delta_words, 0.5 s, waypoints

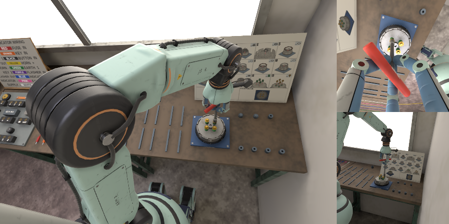R 70 597 331, 0 100 0, -40 0 -91, 4, tips 0 -12 146, 8 4 147, -8 4 147. Base. Camera 810, -16 87 47, 98 18 0

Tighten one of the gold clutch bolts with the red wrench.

R up 11 ccw 1 close 4t500512494i487492491m512492492 B500500500
